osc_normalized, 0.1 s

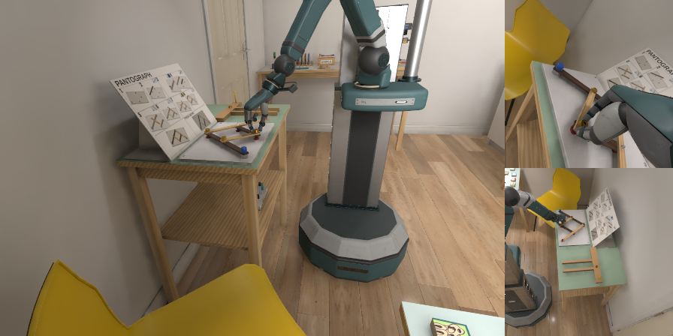R 376 -408 854, 4 -5 -100, 59 -81 6, 6, tips 15 31 125, 15 60 126, 7 44 71. Base. Camera 1284 -164 1174, -85 -25 -46, -25 97 -7

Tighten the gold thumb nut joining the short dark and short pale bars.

[0.000, 0.000, 0.000, 0.000, 0.000, 0.000, 0.77, -0.005, -0.006, 0.001, 0.000, 0.000, 0.000, 0.000, 0.000, 0.000, 0.000, 0.000, 0.000]
